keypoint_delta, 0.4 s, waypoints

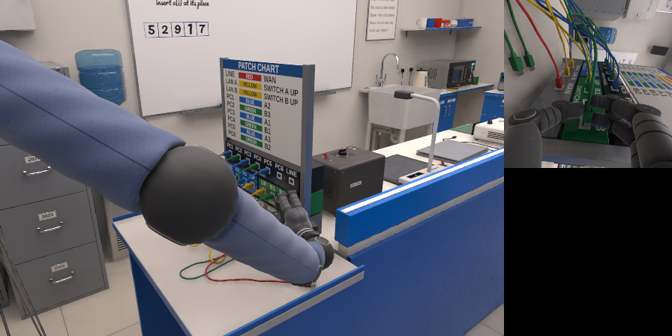R 78 499 1016, -24 2 97, -4 -100 1, 5, tips 0 -16 158, 15 9 159, -15 14 159. Base. Camera 1464, -1 34 94, 100 2 0

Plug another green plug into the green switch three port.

R500500500500495500500505500t500511494i500491495m500490495 B500500500
